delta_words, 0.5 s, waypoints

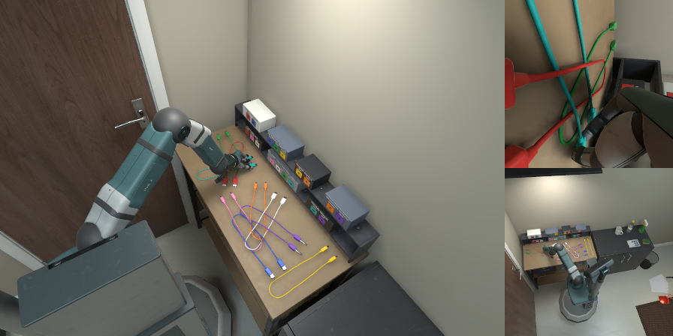R 16 964 842, 73 67 13, -17 0 99, 4, tips 15 32 124, 16 58 125, 7 44 67. Base. Camera 977, 2 76 65, 100 -3 0

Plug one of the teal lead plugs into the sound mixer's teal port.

R left 5 up 17 away 5 ccw 1 close 4t504524491i505476489m500501496
